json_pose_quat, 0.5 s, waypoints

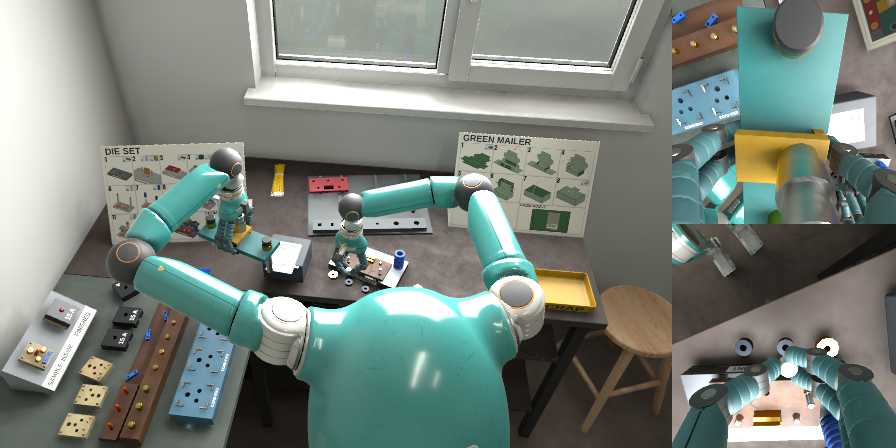R 469 43 814, -1 0 -100, 53 85 0, 4, tips 0 -10 145, 12 9 146, -12 13 146. L 455 333 989, 0 0 -100, 84 -54 0, 65, tips 0 41 145, 12 -41 146, -12 -41 146. Base. Camera -542 209 1979, 71 -9 -69, -12 -99 1
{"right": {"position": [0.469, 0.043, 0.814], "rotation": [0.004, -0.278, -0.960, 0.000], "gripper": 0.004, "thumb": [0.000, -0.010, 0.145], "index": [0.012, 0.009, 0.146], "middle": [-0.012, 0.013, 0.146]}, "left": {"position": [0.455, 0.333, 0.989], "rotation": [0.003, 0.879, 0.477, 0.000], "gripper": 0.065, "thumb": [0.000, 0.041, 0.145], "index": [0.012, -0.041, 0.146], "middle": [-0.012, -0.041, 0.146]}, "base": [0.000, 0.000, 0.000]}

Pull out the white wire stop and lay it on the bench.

{"right": {"position": [0.468, 0.042, 0.805], "rotation": [0.004, -0.282, -0.959, -0.001], "gripper": 0.000, "thumb": [0.000, 0.001, 0.139], "index": [0.012, 0.002, 0.143], "middle": [-0.012, 0.002, 0.141]}, "left": {"position": [0.454, 0.333, 0.994], "rotation": [0.003, 0.879, 0.478, 0.001], "gripper": 0.050, "thumb": [0.000, -0.006, 0.126], "index": [0.012, -0.001, 0.135], "middle": [-0.012, 0.000, 0.134]}}
